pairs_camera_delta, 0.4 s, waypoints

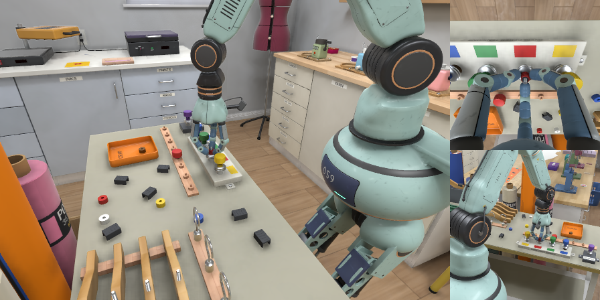R -39 -4 723, -1 87 50, -15 49 -86, 17, tips 0 -17 146, 15 8 146, -13 8 146. Base. Camera 412, 1 -87 -50

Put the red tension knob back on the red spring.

position x=+0 y=-10 z=-5 rotation rx=+0.1 ry=-5.4 rz=-3.1 grip=+6 thumb thumb_x=+0 thumb_y=-4 thumb_z=+0 index index_x=+3 index_y=+2 index_z=+0 middle middle_x=-5 middle_y=+3 middle_z=+0 | base forward=+0 left=+0 turn_left=+0.0
